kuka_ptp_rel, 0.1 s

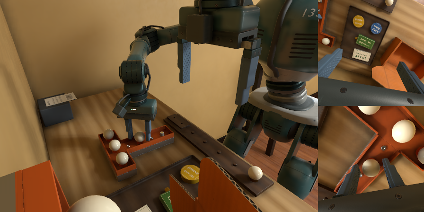R joints 77 41 -85 90 -100 87 10, 501 -200 55, 0 0 -100, 64 -77 0, 46. L joints 114 16 -94 71 -69 99 -124, 509 62 307, 0 0 -100, 0 100 0, 110. Torso joints 404. Base. Camera 784 272 452, -54 -70 -48, -78 63 -4

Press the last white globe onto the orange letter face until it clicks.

R: PTP_REL {A1 0.67, A2 0.15, A3 0.35, A4 0.35, A5 0.52, A6 0.81, A7 0.12}
